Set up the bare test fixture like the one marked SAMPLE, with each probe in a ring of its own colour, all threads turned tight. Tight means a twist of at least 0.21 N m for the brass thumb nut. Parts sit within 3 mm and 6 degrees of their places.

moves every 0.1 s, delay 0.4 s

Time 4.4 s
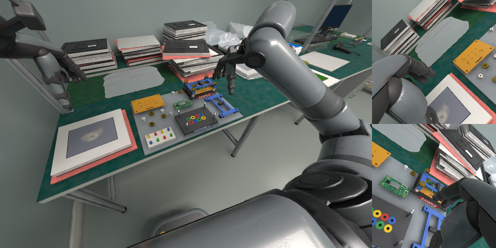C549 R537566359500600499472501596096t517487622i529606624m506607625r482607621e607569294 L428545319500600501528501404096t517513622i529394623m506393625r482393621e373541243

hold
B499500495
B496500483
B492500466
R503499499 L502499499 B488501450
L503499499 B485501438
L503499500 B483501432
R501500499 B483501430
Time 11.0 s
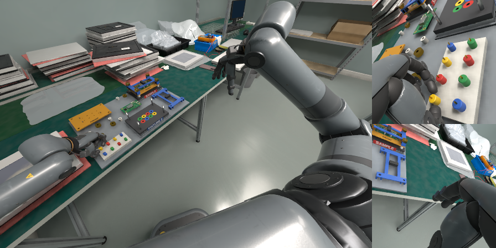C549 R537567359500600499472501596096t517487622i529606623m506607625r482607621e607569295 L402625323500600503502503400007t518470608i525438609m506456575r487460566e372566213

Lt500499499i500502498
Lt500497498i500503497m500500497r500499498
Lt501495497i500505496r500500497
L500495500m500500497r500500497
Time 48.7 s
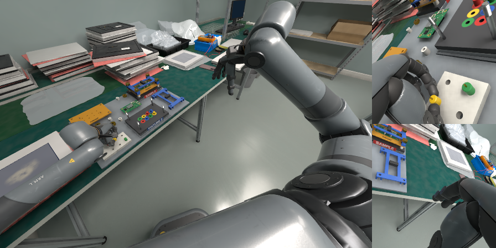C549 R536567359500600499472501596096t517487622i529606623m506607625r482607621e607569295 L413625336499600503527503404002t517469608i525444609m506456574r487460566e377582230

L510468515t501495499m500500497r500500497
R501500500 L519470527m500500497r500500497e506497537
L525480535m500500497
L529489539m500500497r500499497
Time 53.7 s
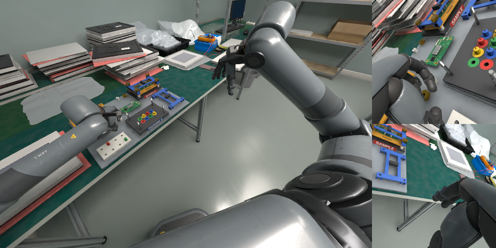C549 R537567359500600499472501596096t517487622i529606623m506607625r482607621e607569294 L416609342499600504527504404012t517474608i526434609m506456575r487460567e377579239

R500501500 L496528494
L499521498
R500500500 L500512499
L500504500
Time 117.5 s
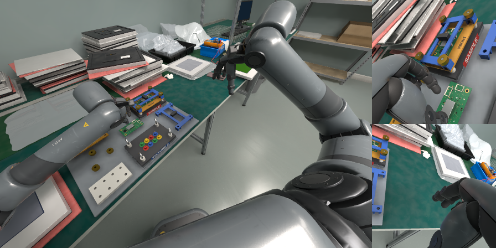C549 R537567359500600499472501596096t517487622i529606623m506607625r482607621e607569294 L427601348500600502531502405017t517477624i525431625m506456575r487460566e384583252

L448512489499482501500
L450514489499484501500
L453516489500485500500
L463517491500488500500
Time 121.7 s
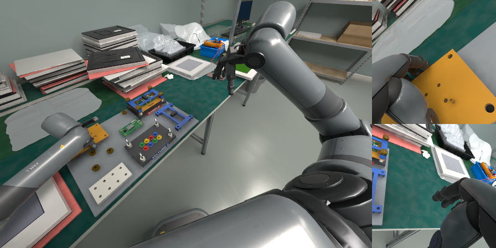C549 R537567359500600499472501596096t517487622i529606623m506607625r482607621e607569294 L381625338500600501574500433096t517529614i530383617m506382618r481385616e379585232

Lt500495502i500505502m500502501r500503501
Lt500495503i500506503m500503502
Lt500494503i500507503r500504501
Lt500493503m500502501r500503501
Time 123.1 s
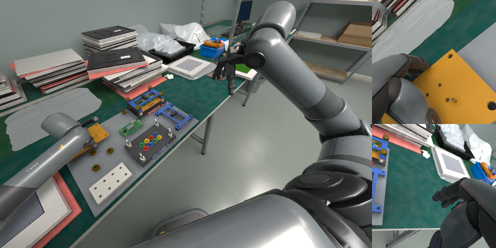C549 R537567359500600499472501596096t517487622i529606623m506607625r482607621e607569295 L381625338501600501574500433096t521526616i530384618m506387620r481387617e379585232

hold
L499500500
L499498500
L500495500
L500492500
L500486500
L500482500
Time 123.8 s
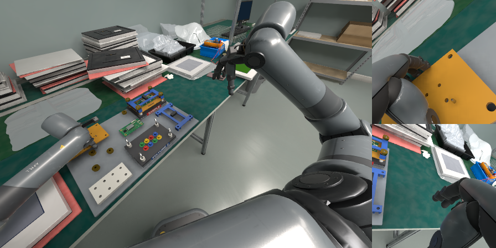C549 R537567359500600499472501596096t517487622i529606623m506607625r482607621e607569294 L381625338500600501574500433096t520525616i530384618m506387620r481387617e379585232

L500484500
L500490500
L500494501
hold
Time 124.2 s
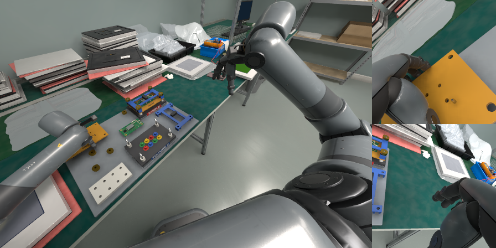C549 R537567359500600499472501596096t517487622i529606623m506607625r482607621e607569294 L381621338501600501574500433096t520525616i530384618m506387620r481387617e379584232

L500499500
hold
L501499499
L505493499
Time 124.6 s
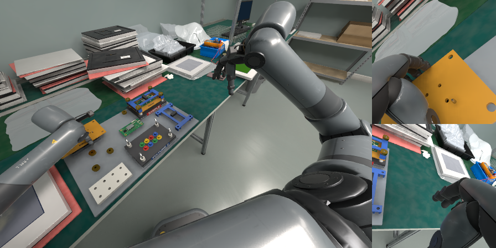C549 R537567359500600499472501596096t517487622i529606623m506607625r482607621e607569294 L381618338500600500574500433096t520525616i530384618m506387620r481387617e378583233

L510486499
L520483498e499496506
L529484496e500498507
L534486495e502502509
L537487495e504504511
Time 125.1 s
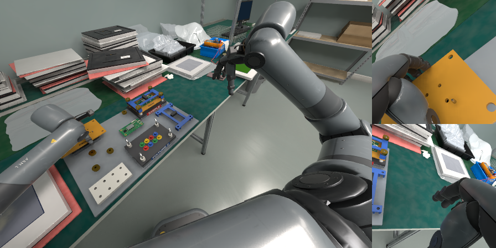C549 R537567359500600499472501596096t517487622i529606623m506607625r482607621e607569294 L383615338500600501574500433096t520525616i530384618m506387620r481387617e378583233

L538490495e505505513
L538491496
L538492495500501500500
L538492495
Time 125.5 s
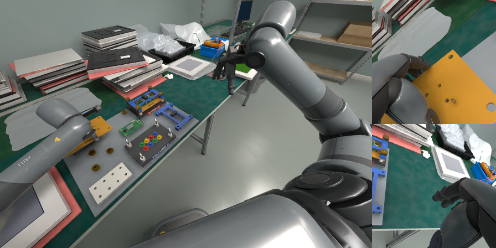C549 R537566359500600499472501596096t517487622i529606623m506607625r482607621e607569294 L396609336500600501574500433096t520525616i530384618m506387620r481387617e379583237

L538493495
L538493495500500499500
L539495495
L539496495e513505521
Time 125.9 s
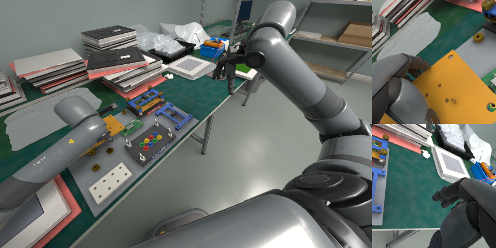C549 R537566359500600499472501596096t517487622i529606623m506607625r482607621e607569294 L413605333500600501573501432096t520525616i530384618m506387620r481387617e382586243

L539496495500501500500e509495523
L539497495e501479525
L537499495e497469526
L535500495500500499500e499468526
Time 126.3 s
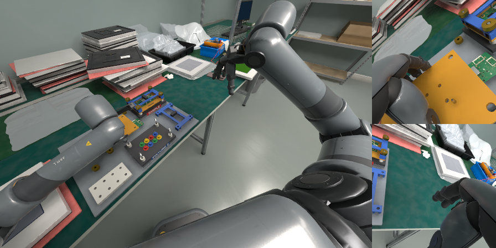C549 R537567359500600499472501596096t517487622i529606623m506607625r482607621e607569294 L429603331501600501574500432096t520525616i530384618m506387620r481387617e388589252

L531502496e503476523
L526503496e506483519
L519506497e506490513
L512507498e503494507
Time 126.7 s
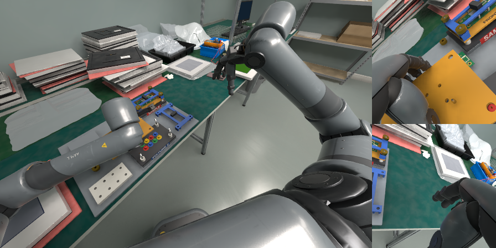C549 R537567359500600499472501596096t517487622i529606623m506607625r482607621e607569294 L445603329501600502573501432096t520525616i530384618m506387620r481387617e389578263

L505505499
hold
hold
hold
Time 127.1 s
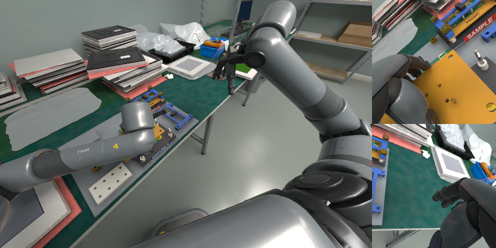C549 R537566359500600499472501596096t517487622i529606623m506607625r482607621e607569294 L454606327501600502573500432096t520525616i530384618m506387620r481387617e391573270

R500499500 L500500500
R500496500e500496500 Le500497499
R500491500e500491500 Le500494498
R500487499e500488500 L500500499e499491497
R500485499e500485500 Le499490497
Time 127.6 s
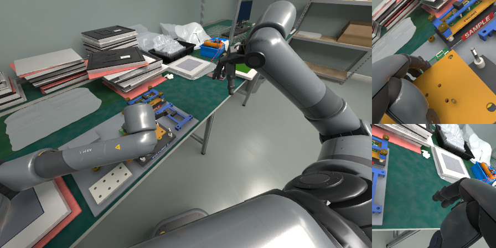C549 R537566359500600499472501596096t517487622i529606623m506607625r482607621e607569295 L454606327502600502573500432096t520525616i530384618m506387620r481387617e391573270

R500483500e500482500 Le500488497
R500481500e500481500 Le500487497
R500481500e500481500 Le500487497
R500482499e500482499 Le500488497
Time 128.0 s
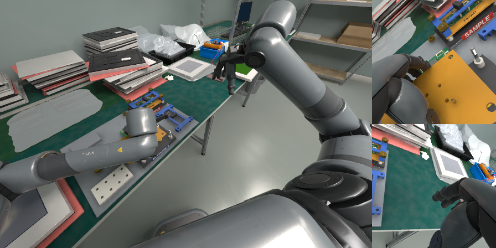C549 R537566359500600499472501596096t517487622i529606623m506607625r482607621e607569295 L454611327502600502573500432096t520525616i530384618m506387620r481387617e391574269

R500484500e500484499 Le501489497
R500487500e500487500 L500499500e501490498
R500491500e500490500 Le500493499
R500495500
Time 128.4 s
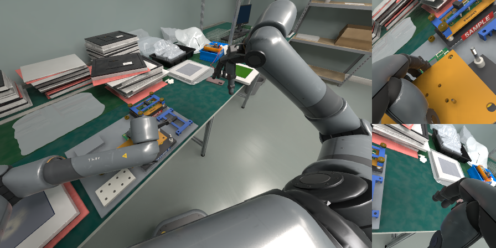C549 R537566359500600499472501596096t517487622i529606623m506607625r482607621e607568295 L454619327502600501573500432096t520525616i530384618m506387620r481387617e391577268

L500499499
hold
hold
hold
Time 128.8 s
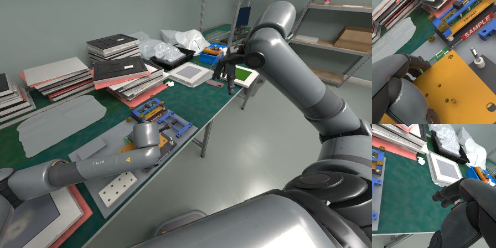C549 R537566359500600499472501596096t517487622i529606623m506607625r482607621e607569295 L454624328502600502573500432096t520525616i530384618m506387620r481387617e392578267

L505499505
L510500511501500501500
L513501515
L513501515
L510502511
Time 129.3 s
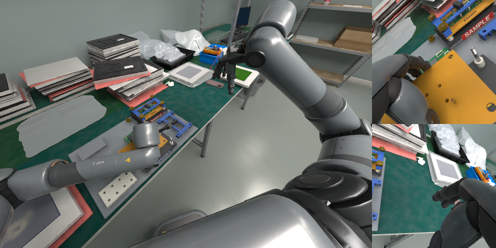C549 R537566359500600499472501596096t517487622i529606623m506607625r482607621e607568295 L454623327502600501573500432096t520525616i530384618m506387620r481387617e392578268

R500499499 L507503508
L503503504
L501503501
L500503500
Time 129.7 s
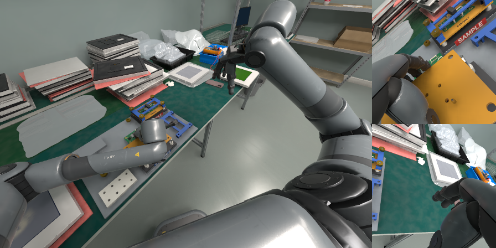C549 R537566359500600499472501596096t517487622i529606623m506607625r482607621e607568294 L460624333501600502573501432096t520525616i530384618m506387620r481387617e398580273

L500504500
L500505499
L500505499
hold
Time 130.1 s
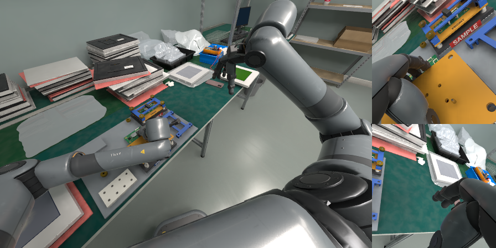C549 R537566359500600499472501596096t517487622i529606623m506607625r482607621e607568295 L461626335501600502573501432096t520525616i530384618m506387620r481387617e399580273

hold
hold
L501504500499500501500
L501508500
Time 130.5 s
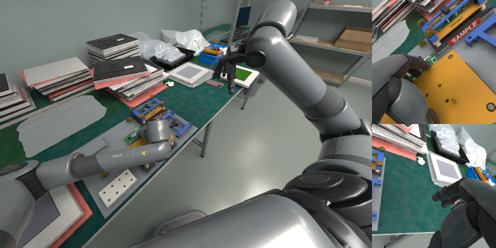C549 R537566359500600499472501596096t517487622i529606623m506607625r482607621e607568295 L461628335501600502573501432096t520525616i530384618m506387620r481387617e399581273

L500511500e501500500
L500513500
L499515499
L499518499
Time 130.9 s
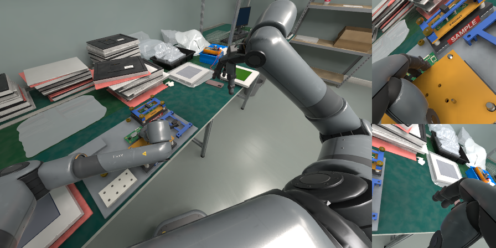C549 R537566359500600499472501596096t517487622i529606623m506607625r482607621e607568295 L461630335500600501573501432096t520525616i530384618m506387620r481387617e400582273

L499518500
Lt500496502i499506503
L498517499
hold
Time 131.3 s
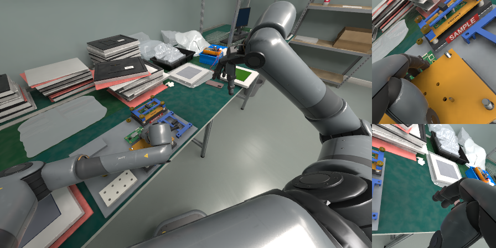C548 R537566359500600499472500596096t517487622i529606623m506607625r482607621e607569295 L461632336500600504573502432096t519525616i530381616m506387620r481386617e400583274

hold
L498511499
L498505499
L498501500
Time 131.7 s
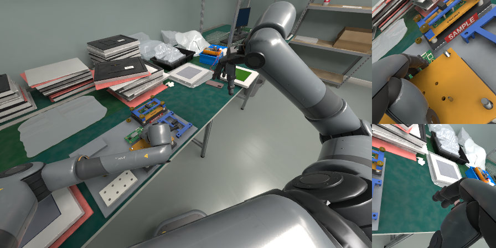C548 R537566359500600499472500596096t517487622i529606623m506607625r482607621e607569295 L461633336501600503573501432096t519525616i531380616m506387620r481385616e400583274

L499498500
L500495500i500505502
Lm500501500
Li500503502
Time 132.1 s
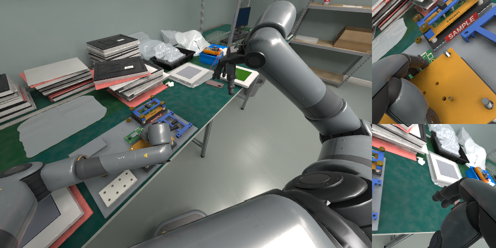C549 R537566359500600499472501596096t517487622i529606623m506607625r482607621e607569294 L461633335501600501573500432096t520525616i530382617m506387620r481386617e400582273

hold
Li500504502
L500501500
L500503500501500499500
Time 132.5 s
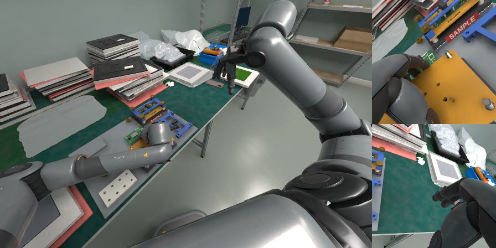C549 R537566359500600499472501596096t517487622i529606623m506607625r482607621e607568295 L461631335500600502573501432096t520525616i530382617m506388620r481386617e400582273

L500504499502501499500
L500504499502501499500
L500503500501500499500
L500501500
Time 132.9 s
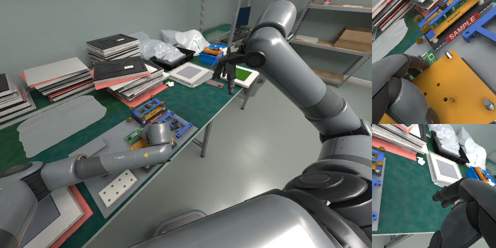C549 R537566359500600499472501596096t517487622i529606623m506607625r482607621e607569294 L461632335501600502573501432096t520525616i530382617m506388620r481386617e400583273

hold
hold
L500503500
L500506500
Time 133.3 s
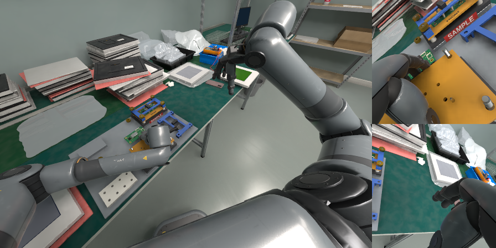C549 R537566359500600499472501596096t517487622i529606623m506607625r482607621e607569294 L461634335502600504573501432096t520525616i530382617m506388620r481386617e399583272

L500507499501500500500e500500500
L500507499
L500505500
hold
hold
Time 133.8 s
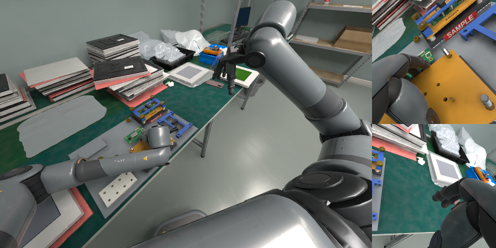C549 R537566359500600499472501596096t517487622i529606623m506607625r482607621e607569294 L461635335502600504573501432096t520525616i530382617m506388620r481386617e399584272

L500500499
hold
hold
L500500500
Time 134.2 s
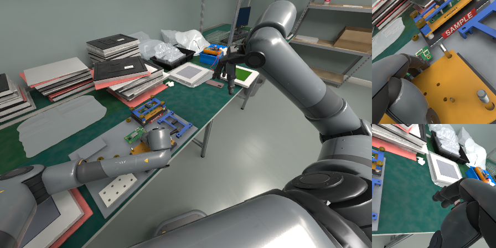C549 R537566359500600499472501596096t517487622i529606623m506607625r482607621e607569294 L461637335502600505573502432096t520525616i530382617m506387620r481386617e399584271

Lt500498501i500502501r500501500
Lt500501500i500499500m500499500r500499500
Li500499499m500499499r500499499
L500500500t500502499i500499499m500498499r500498499
Lt500503499i500499499m500497498r500498498
Lt500503497i500497497m500496497r500497497
Lt499507492i501494494m500491493r499492494
Lt498506491m500489492r499492494
Lt497503494i500497498m500492496
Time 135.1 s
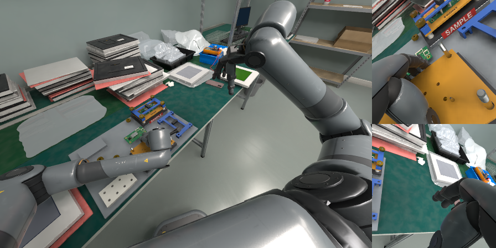C549 R537566359500600499472501596096t517487622i529606623m506607625r482607621e607569294 L461637335502600505573502432096t520527616i531379615m506385618r481384615e399584271

Lt497501496m500497499r500497498
L499494500i500501501m500500501
L499483500t498502496
L500473501t499503496
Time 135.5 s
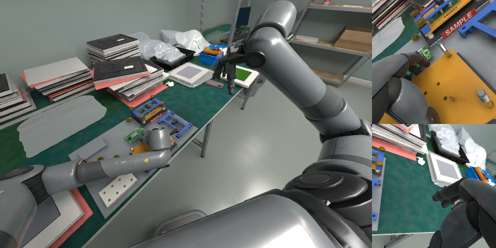C549 R537566359500600499472501596096t517487622i529606623m506607625r482607621e607569295 L461637335502600504573501432096t519533609i531374610m506374611r480375609e399584272

L501467500t500503498e497488505
L500469500t500503499e497488505
L500476500e498491504
L500485500
